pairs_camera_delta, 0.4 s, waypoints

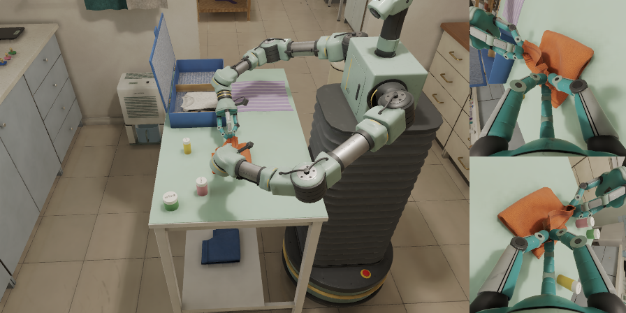R -18 -86 1514, 15 97 -20, -84 2 -54, 3, tips 0 -7 148, 9 6 148, -8 8 148. L -16 -3 1420, 7 -8 99, 88 48 -2, 3, tips 0 8 148, 7 -5 148, -9 -8 148. Base. Camera 1855, -1 -75 -66

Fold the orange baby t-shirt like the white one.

R: position x=-6 y=+0 z=+3 rotation rx=+1.2 ry=+15.5 rz=-2.7 grip=-3 thumb thumb_x=+0 thumb_y=+11 thumb_z=-6 index index_x=-14 index_y=-8 index_z=-8 middle middle_x=+12 middle_y=-11 middle_z=-8 | L: position x=-6 y=+3 z=+0 rotation rx=+0.0 ry=+0.8 rz=-15.5 grip=-3 thumb thumb_x=+0 thumb_y=-10 thumb_z=-5 index index_x=-11 index_y=+7 index_z=-7 middle middle_x=+12 middle_y=+9 middle_z=-7 | base forward=+0 left=-1 turn_left=+0.0
